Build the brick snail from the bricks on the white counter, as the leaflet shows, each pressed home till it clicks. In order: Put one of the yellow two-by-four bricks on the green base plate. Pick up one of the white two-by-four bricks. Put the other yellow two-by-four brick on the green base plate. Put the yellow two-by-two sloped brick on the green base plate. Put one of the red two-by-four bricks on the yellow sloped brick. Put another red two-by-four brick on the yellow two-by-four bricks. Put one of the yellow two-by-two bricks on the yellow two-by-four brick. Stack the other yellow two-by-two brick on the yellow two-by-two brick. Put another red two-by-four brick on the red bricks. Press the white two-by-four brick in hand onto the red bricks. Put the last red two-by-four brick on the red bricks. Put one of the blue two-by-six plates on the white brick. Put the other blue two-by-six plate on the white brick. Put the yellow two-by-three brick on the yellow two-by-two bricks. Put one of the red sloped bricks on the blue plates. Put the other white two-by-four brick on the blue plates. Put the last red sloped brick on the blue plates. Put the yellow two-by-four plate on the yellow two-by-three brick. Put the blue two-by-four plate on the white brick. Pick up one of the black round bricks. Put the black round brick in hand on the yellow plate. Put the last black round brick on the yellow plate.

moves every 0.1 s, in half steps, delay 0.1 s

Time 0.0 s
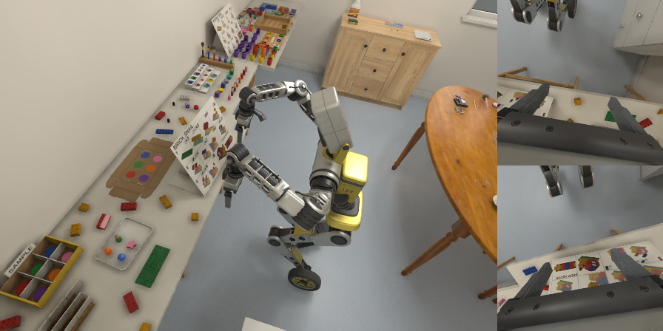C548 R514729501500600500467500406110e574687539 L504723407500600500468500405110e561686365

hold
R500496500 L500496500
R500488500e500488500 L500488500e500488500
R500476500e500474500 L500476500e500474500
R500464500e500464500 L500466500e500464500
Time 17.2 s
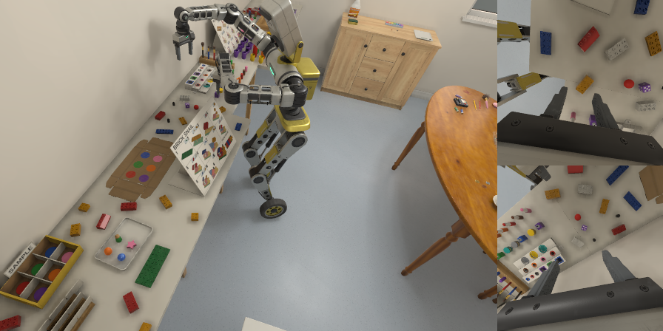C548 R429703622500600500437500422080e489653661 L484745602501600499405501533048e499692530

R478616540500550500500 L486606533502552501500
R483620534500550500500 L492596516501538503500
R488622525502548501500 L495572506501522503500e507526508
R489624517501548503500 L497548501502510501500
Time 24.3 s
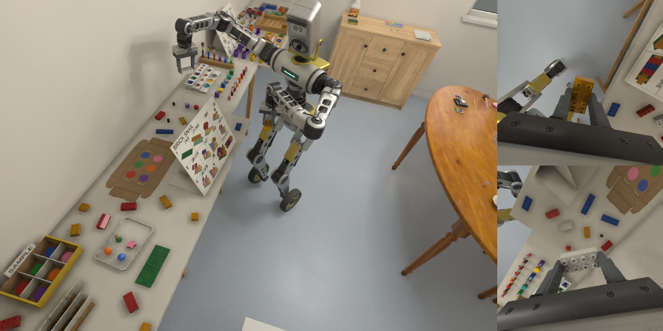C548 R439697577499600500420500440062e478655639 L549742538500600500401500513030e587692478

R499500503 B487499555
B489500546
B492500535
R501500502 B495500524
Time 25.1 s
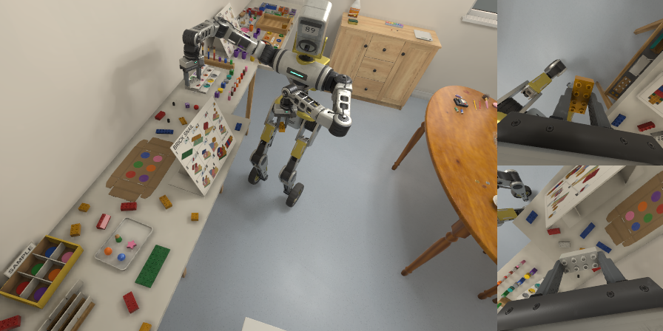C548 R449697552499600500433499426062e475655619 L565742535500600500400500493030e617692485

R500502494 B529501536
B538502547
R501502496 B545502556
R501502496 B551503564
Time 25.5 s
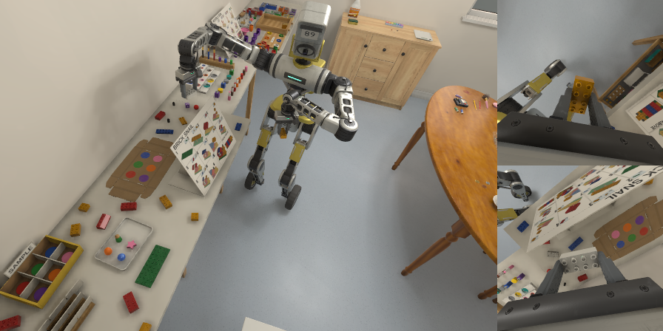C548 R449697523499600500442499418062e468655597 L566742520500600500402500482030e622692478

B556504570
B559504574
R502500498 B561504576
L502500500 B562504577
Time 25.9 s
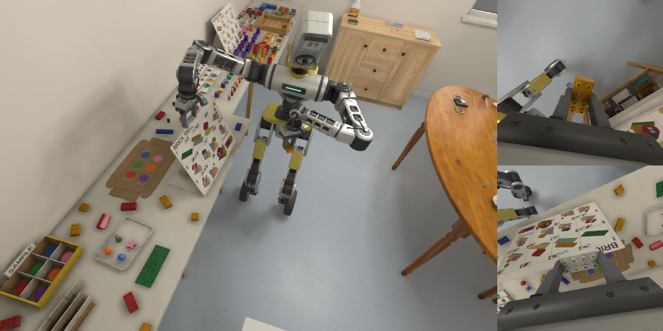C548 R456697472499600500461500408062e459655550 L571742494500600500408500461030e635692466

B561505576
B558504573
B553504567
B548503560
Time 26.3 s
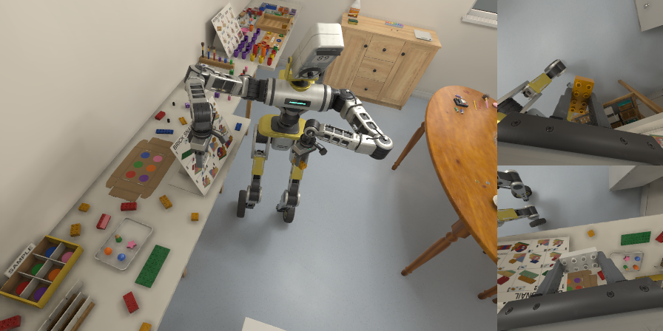C548 R477697421499600500483500401062e462655497 L584743469500600500419500441030e652692455

L500500502 B541502552
R499498502 B533501542
B525501531
B516500519
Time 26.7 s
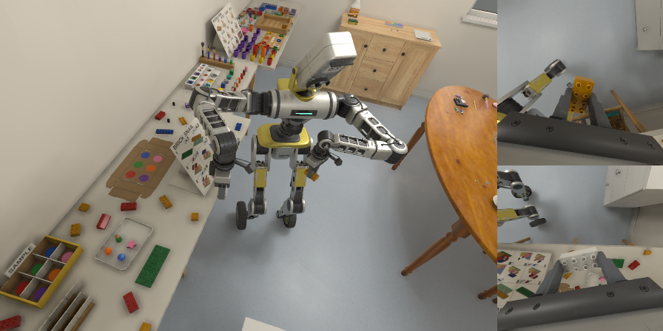C548 R496697391499600500498500400062e471655461 L594743454500600500428500430030e665692450

R497500503
L497498501 B505500498
B512500492
B522500486
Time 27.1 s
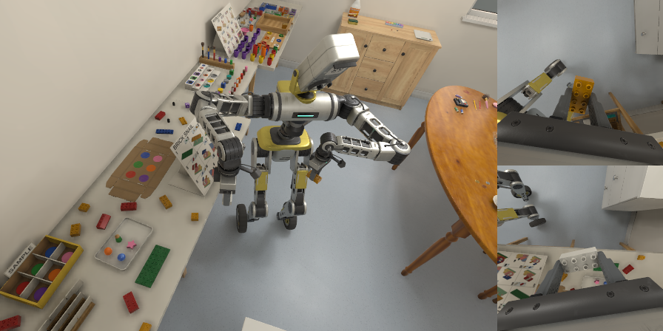C548 R498697387500600499499499400062e473655453 L596742451500600500430500429030e668692448

B531499480
B540499475
R497500501 L498500499 B547499471
B553499467
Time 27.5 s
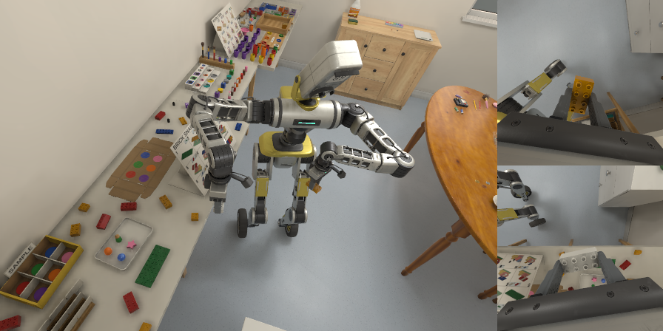C548 R490697377500600499493499400062e471655446 L593742435500600500425500434030e665692431

R498500499502502499500 B559498463
B563497460
R500502498500500500500 B566497458
R500502500 B568497457
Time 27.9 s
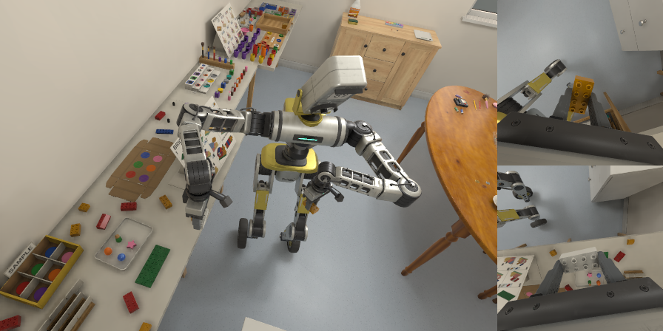C548 R476697362500600500481500402062e465655433 L584742407500600500418500443030e656692396

L500500500500502500500 B569498456
B569497456
B568497457
B565497458
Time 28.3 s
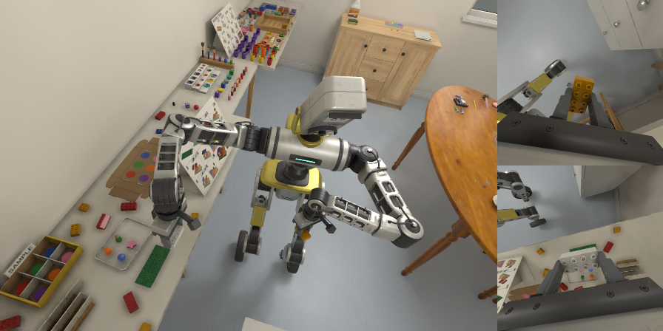C548 R458697346500600500468500405062e456656419 L571742377500600500411500455030e641692357

B560498461
L500500502 B555498464
B550499468
B543499473
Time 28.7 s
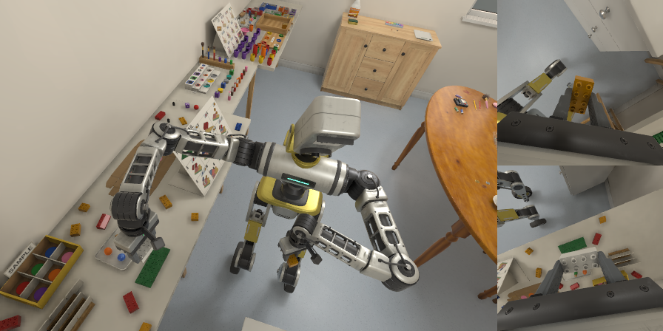C548 R440697335500600500457500410062e446656407 L556742352500600500406500465030e622692323

B535499478
B527499483
R502498500 L502498502 B518500488
B509500494
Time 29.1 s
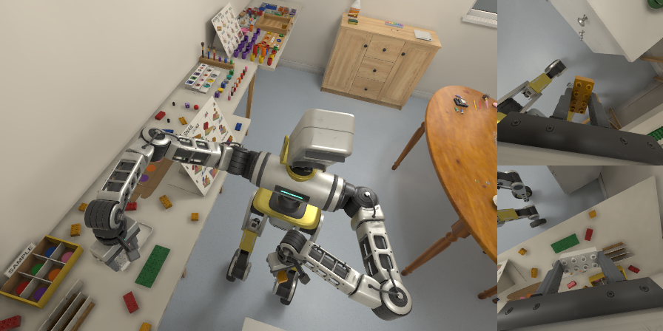C548 R430697330500600500452500412062e440656401 L547743340500600500404500471030e609692304

hold
hold
hold
L500502498500498500500
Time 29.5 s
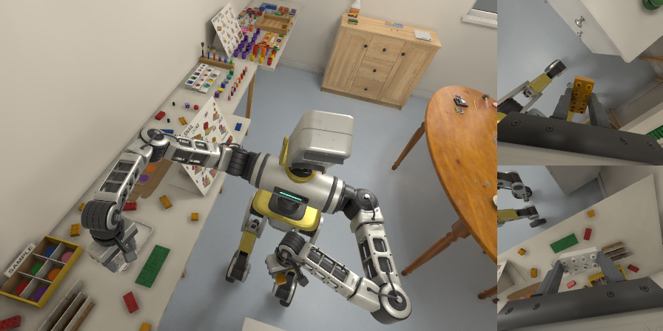C548 R429697329500600500451500413062e439655399 L546742339500600500404500472030e608692302

hold
L500500500
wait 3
B501500496
B502500490
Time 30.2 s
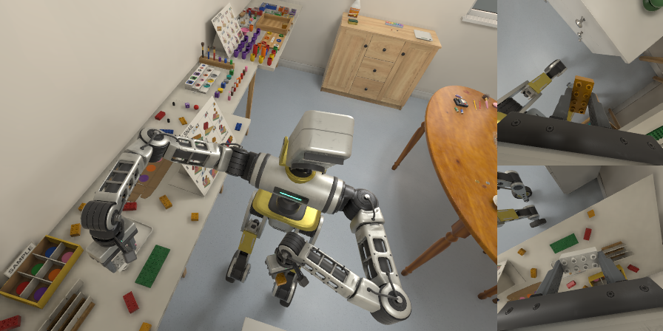C548 R429697329500600500451500413062e439655399 L546742339500600500404500471030e608692302

B504500482
B506500476
B508500469
R498500502 B509500463
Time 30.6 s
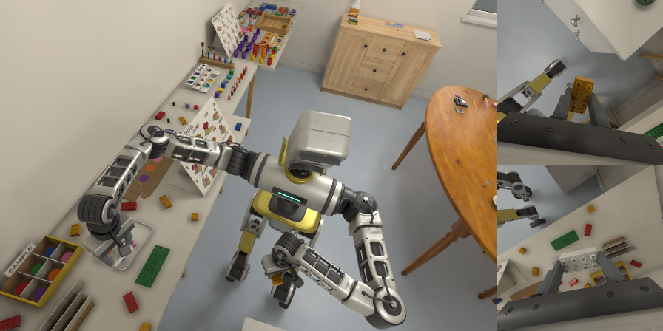C548 R425697334500600500447500415062e438655404 L542742338500600500403500476030e602692298

R498500502 B510499456
L498500500 B511499451
B513499445
B514500440
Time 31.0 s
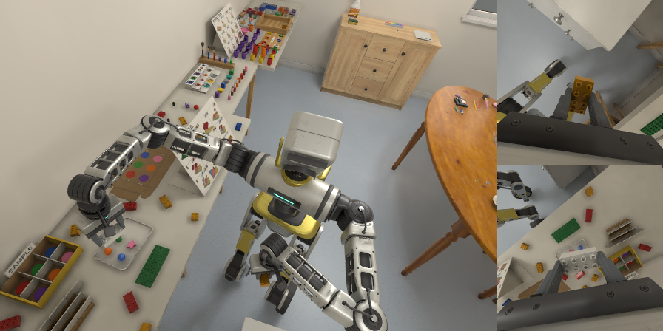C548 R414697349500600500437500423062e437656416 L531742337500600500401500489030e585692290

B515499436
R501500502 B516499432
R499500503 B517499427
B518499424
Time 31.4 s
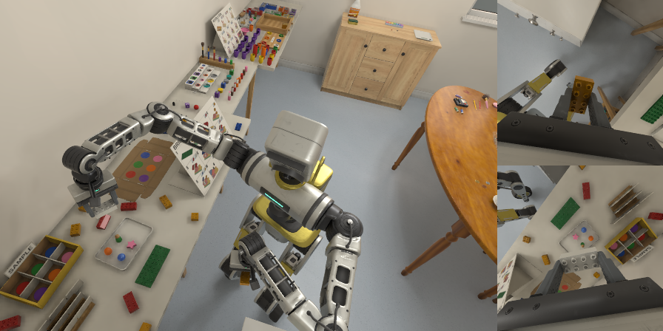C548 R403697372500600500423500436062e437656434 L515742338500600500400500508030e559692281

B519499421
B519498419
B519498417
B520498417
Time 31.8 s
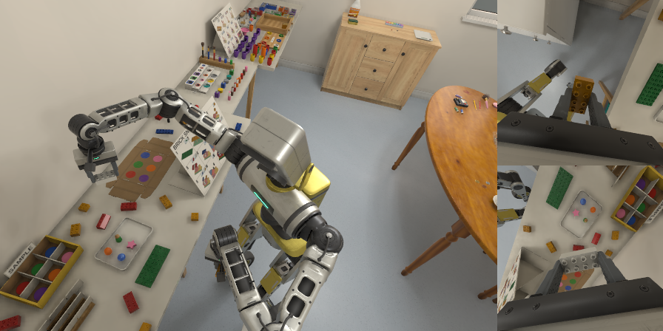C548 R395697403500600500410500456062e443656455 L496743344500600500405500531030e525692278

B520499416
R500500500 L500500500 B520499416
B519499416
B519498418
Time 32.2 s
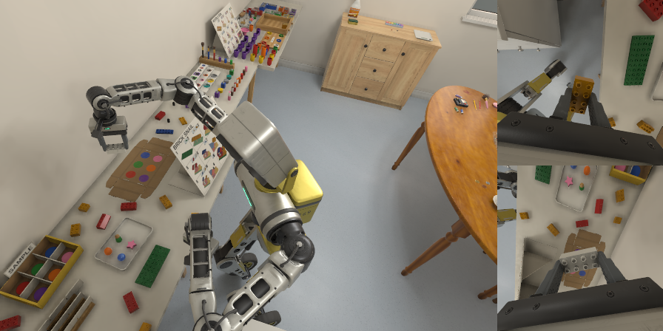C548 R394697438500600500402500481062e455656476 L477743355500600500416500554030e489692284

B519498420
B519499422
B518499424
B517499428
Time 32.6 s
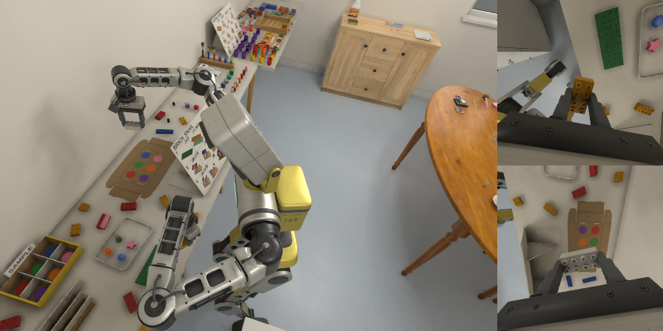C548 R403697471500600500400500505062e470656493 L463743370500600500432500573030e457692298

R500500500 B516499432
B515499437
B514499441
B512499446
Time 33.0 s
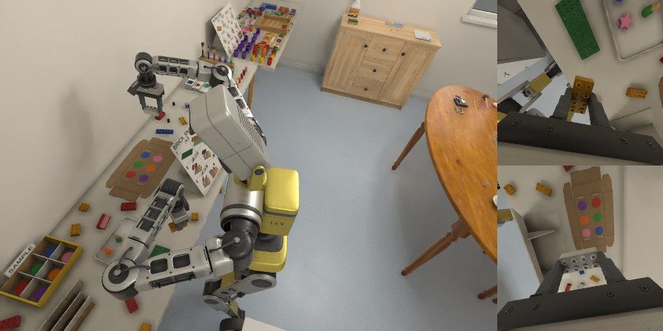C548 R416697496500600500403500526062e486656503 L453743385500600500448500586030e433692316

B511500452
R500500498 B510500458
B509500464
R498500498 B507500471
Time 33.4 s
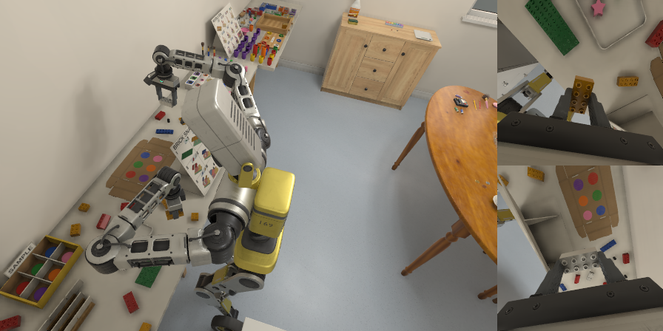C548 R428697512500600500408500540062e499656509 L449742396500600500462500592030e418692331

B505500478
L500500498 B504500484
R498500498 L500500498 B502500491
R498500500
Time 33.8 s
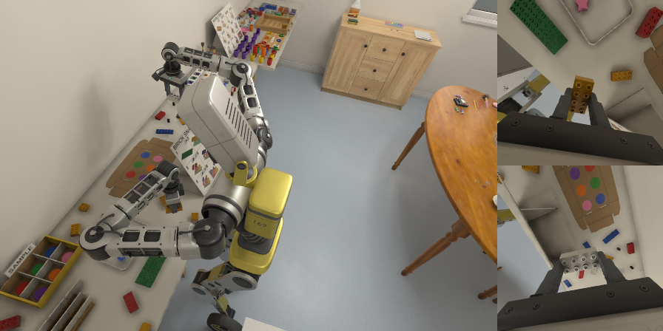C548 R435697518500600500411500546062e505656510 L447742402500600500469500595030e412692339

hold
hold
R500500500
hold
hold
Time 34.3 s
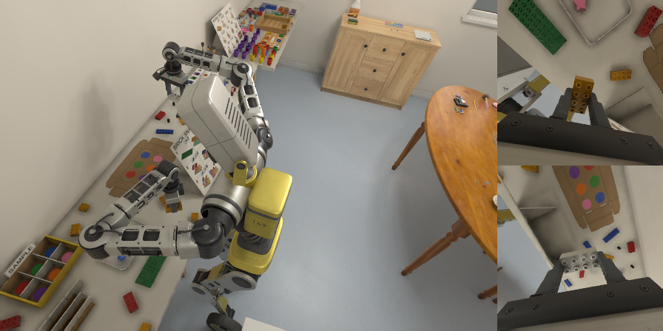C548 R435697519500600500412500547062e505655510 L447743402500600500469500595030e412692340

L495494486500498500500
L489488469500492500500
L478488442500474500500
L467494419500456500500
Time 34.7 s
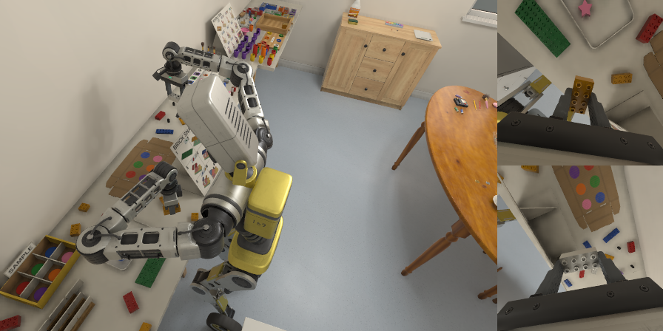C548 R435697519500600500412500547062e505655510 L445741398500600500464500593030e412691336

L462512405500444500500
L464534403498438500500
L469562419498436500500
L476586440498436500500
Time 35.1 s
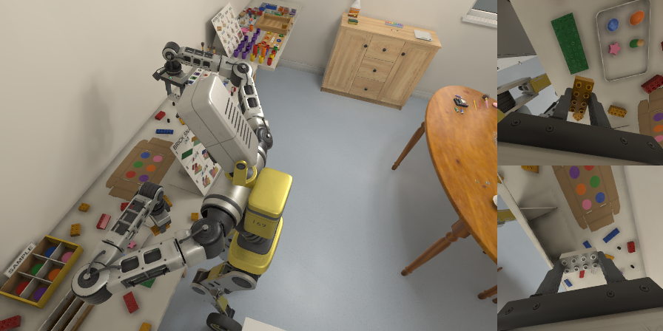C548 R435697519500600500412500547062e505656510 L437746378500600500429500570030e418693311

L484600463500438500500
L492600479500444502500
L497582490500464502500
L500558496500484500500
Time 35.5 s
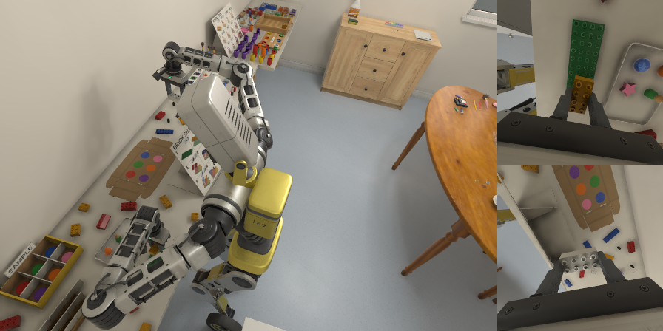C548 R435697519500600500412500547062e505655510 L435767370500600499406500533030e426701300

L500534500500494500500e498506504
L500516502e496500504
hold
L500500500
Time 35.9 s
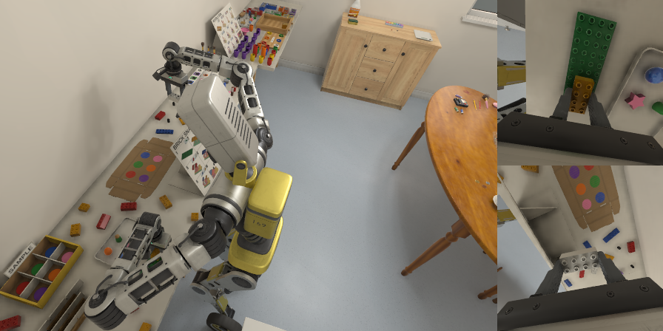C548 R435697519500600500412500547062e505655510 L434773370500600499404500529030e426704300

L500500500
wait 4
L502506500
L502512502500498500500
L502514502
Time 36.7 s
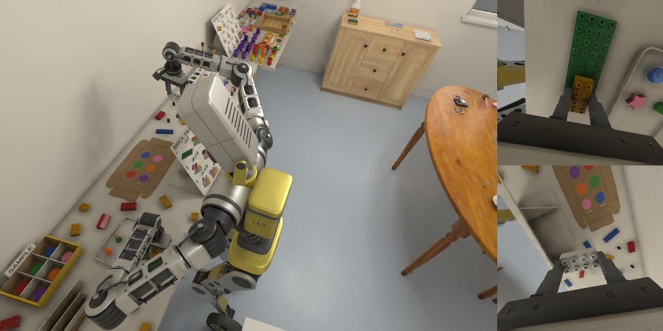C548 R435697519500600500412500547062e505655510 L435774370500600499404500529030e427705300

L500512500
L500508500
L500508500
L500516498
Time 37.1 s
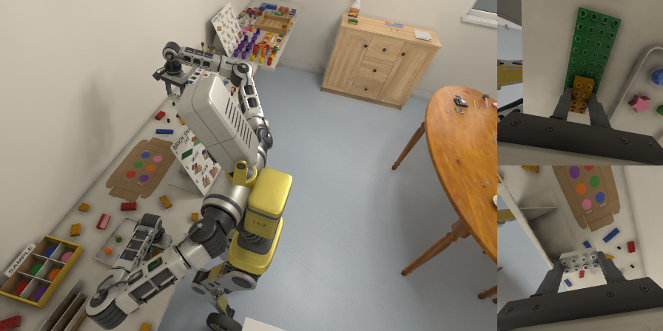C548 R435697519500600500412500547062e505655510 L435776370500600499404500528030e426706301

L499526494500500498500
L499530494
hold
L500514496
